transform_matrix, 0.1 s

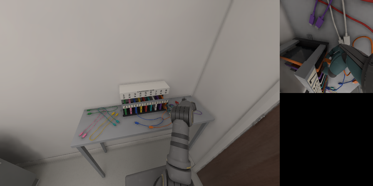R 567 -200 917, 72 70 0, -1 1 -100, 4, tips 12 28 89, 15 51 92, 5 38 53. Base. Camera 25 140 1504, 79 -17 -59, -21 -98 0
matrix: 0.699 -0.015 0.715 0.567 -0.715 0.012 0.699 -0.200 -0.019 -1.000 -0.002 0.917; gripper: 0.004; thumb: 0.012 0.028 0.089; index: 0.015 0.051 0.092; middle: 0.005 0.038 0.053
base: 0.000 0.000 0.000

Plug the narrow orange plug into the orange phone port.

matrix: 0.701 -0.014 0.713 0.561 -0.713 0.010 0.701 -0.200 -0.017 -1.000 -0.003 0.916; gripper: 0.006; thumb: 0.013 0.027 0.089; index: 0.015 0.052 0.092
